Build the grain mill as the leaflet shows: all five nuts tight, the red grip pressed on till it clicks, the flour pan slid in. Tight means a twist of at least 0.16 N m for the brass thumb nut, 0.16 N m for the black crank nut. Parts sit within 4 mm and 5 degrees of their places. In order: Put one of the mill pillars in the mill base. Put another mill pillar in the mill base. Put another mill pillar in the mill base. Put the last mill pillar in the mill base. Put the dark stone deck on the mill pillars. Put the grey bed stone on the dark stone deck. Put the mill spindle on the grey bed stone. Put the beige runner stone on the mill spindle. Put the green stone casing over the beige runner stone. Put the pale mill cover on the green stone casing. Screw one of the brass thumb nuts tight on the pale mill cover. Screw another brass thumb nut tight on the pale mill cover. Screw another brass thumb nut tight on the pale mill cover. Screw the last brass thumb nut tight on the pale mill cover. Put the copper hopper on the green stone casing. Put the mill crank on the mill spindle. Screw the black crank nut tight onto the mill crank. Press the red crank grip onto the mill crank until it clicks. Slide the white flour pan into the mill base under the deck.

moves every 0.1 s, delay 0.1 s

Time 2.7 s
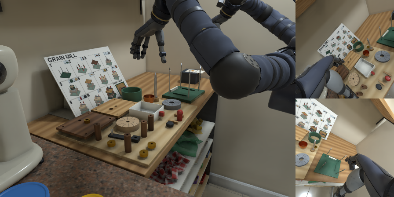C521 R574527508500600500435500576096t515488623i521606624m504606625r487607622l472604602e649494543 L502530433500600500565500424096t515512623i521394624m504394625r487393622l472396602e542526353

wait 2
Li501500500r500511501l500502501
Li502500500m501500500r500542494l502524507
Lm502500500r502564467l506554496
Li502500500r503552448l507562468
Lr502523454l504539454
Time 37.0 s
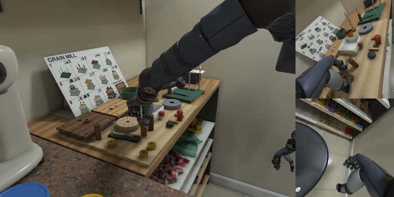C521 R694704498524593471440537571060t515509625i521584626m504585625r488585622l472587609e716576472 L494584415498600505535505406013t515467624i524441625m506438625r490459557l479459552e548491346

L500478500
L500481500
L500487500r500498499l500500499
L500494500
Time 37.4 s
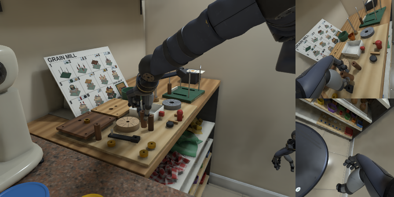C521 R694704498524593471440537571060t515509625i521584626m504585625r488585622l472587609e716576472 L495576415498600505535505406013t515467624i524441625m506438625r490459557l478458552e551488345

hold
hold
L501491502
L503481507500501500500
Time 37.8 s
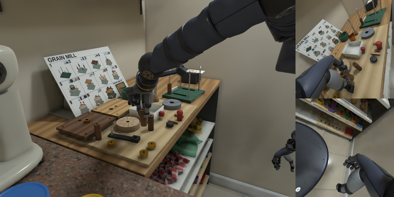C521 R694704498524593471440537571060t515509625i521584626m504585625r488585622l472587609e716576472 L495575415498600505535505406013t515467624i524441625m506438625r490457556l478459551e552487344

L509477520500504501500
L515479533500507501500
L519488543500509500500
L520497549500510500500
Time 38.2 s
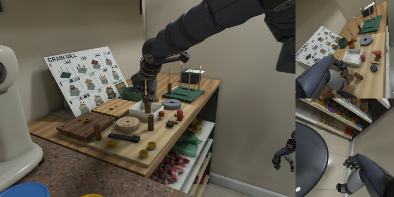C521 R694704498524593471440537571060t515509625i521584626m504585625r488585622l472587609e716576472 L499566425497600505528505404013t515467624i524441625m506438625r490457556l478459551e552484345

L521502551501510500500
L521503550501509501500
L522501549501507501500
L523498550500505500500
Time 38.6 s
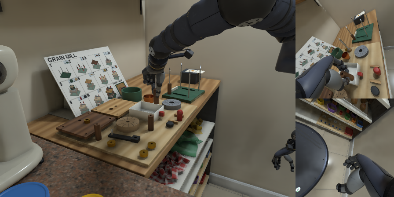C521 R694704498524593471440537571060t515509625i521584626m504585625r488585622l472587609e716576472 L508566447498600505514506401013t515467624i524441625m506438625r490457556l478459551e542490352

L523496550500504500500
L522494550501503501500i499506498m499509496
L522492549
L522491549500501501500
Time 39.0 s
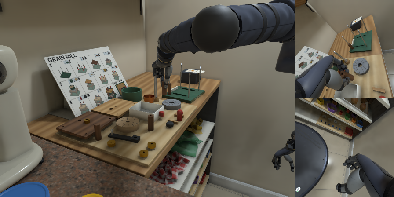C521 R694704498524593471440537571060t515509625i521584626m504585625r488585622l472587609e716576472 L517565466498600506509506401012t515467624i524441625m506438625r490457556l478459551e533504362

L522489549500500501500
L522487549
L522487548500498501500
L521486548500497501500
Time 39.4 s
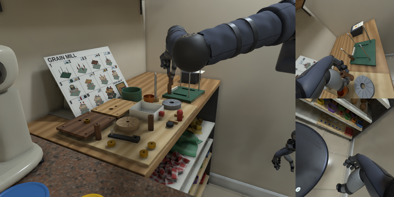C521 R694704498524593471440537571060t515509625i521584626m504585625r488585622l472587609e716576472 L527560490497600506509506401012t515467624i524441625m506438625r490457556l478459551e525519381

L520484548501496500500
L519482548501494500500e495507557
L518481548500493501500
L518480547500492501500
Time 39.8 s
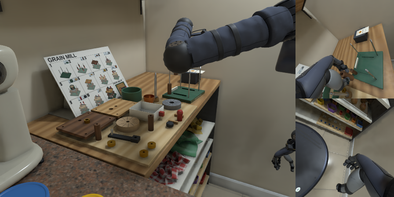C521 R694704498524593472440537571060t515509625i521584626m504585625r488585622l472587609e716577472 L536553511496600506516506402012t515467624i524441625m506438625r490457556l478459551e522525406

L517478547500491501500
L515477547500490501500
L515477547501488501500t500486495
L514478547501487501500
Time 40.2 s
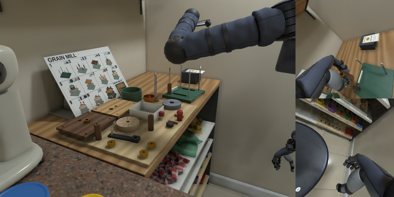C521 R694704498524593471440537571060t515509625i521584626m504585625r488585622l472587609e717577472 L542543532494600505530506405012t515467624i524441625m506438625r490457556l478459551e524524432

L514485546500487501500
L513495542500487501500
L508506528500491501500
L503513513501495501500
